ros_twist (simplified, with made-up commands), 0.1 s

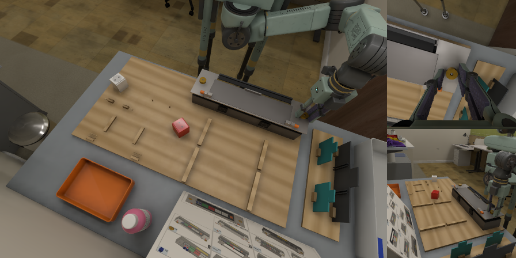R 529 292 111, 1 0 -100, -13 99 0, 32. Base. Camera 920 -17 624, -42 -7 -90, -24 97 4

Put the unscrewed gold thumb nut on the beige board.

twist: {linear: {x: 0.000, y: 0.000, z: 0.000}, angular: {x: 0.00, y: 0.00, z: 0.00}}
gripper: {position: 0.032}
cmd_vel: {linear: {x: 0.000, y: 0.000}, angular: {z: 0.00}}
